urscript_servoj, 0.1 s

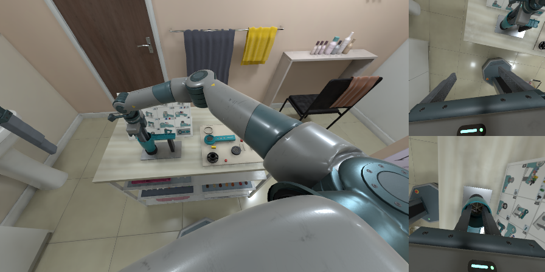R joints 83 -2 -105 62 -90 73 -6, 668 88 957, 1 0 -100, 94 -33 1, 32. L joints -26 131 33 123 121 -72 49, 463 330 1275, 0 0 -100, 0 -100 0, 128. Torso joints 858. Base. Head -24 52. Camera 125 -28 1576, 56 -25 -79, -40 -91 0
servoj([1.4483, -0.0375, -1.8311, 1.0739, -1.5658, 1.2814, -0.1076]) # right
rq_move(190) # right
servoj([-0.4484, 2.2804, 0.5771, 2.1489, 2.1195, -1.2509, 0.8495]) # left
rq_move(0) # left
set_torso([0.858])
set_base([0.000, 0.000, 0.0000])
set_head([-0.4161, 0.9053])

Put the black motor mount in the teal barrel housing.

servoj([1.4524, -0.0361, -1.8293, 1.0782, -1.5638, 1.2846, -0.1055]) # right
set_base([0.000, 0.000, -0.0001])
